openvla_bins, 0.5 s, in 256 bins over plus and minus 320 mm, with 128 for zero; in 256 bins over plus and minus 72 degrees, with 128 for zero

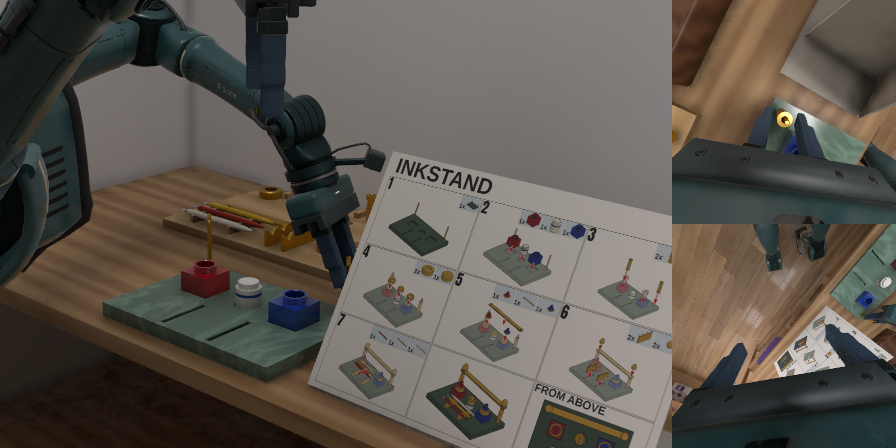R -66 -125 1034, -3 95 32, -17 -32 93, 110. L 13 65 1471, 31 94 15, -41 27 -87, 32. Base. Camera 613, 3 -95 -32

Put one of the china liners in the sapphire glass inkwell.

128 128 128 128 128 128 255 132 105 135 128 118 125 104 128 128 128
